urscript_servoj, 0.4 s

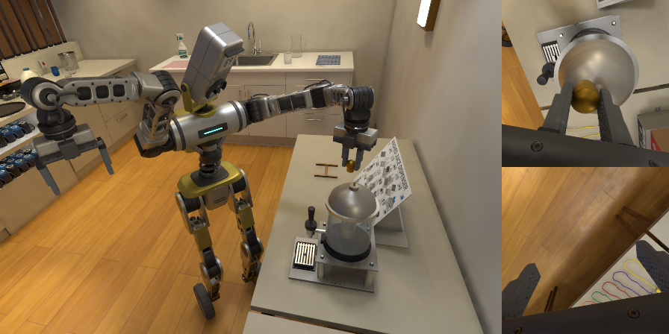R joints 141 -13 97 80 41 103 105, 345 -429 562, 0 0 -100, -10 100 0, 110. L joints 111 34 -91 61 -80 107 137, 542 261 431, 0 0 -100, 94 33 0, 28. Torso joints 467. Base. Camera 1056 -349 941, -74 39 -55, 51 86 -8
servoj([2.4691, -0.2277, 1.6969, 1.3919, 0.7182, 1.8015, 1.8336]) # right
rq_move(0) # right
servoj([1.9305, 0.5946, -1.5947, 1.0583, -1.3908, 1.8716, 2.3961]) # left
rq_move(189) # left
set_torso([0.467])
set_base([0.000, 0.000, 0.0000])

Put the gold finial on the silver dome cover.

servoj([1.9214, 0.4777, -1.5963, 0.8982, -1.4067, 1.8665, 2.3498]) # left
rq_move(213) # left
set_base([0.000, 0.000, -0.0002])
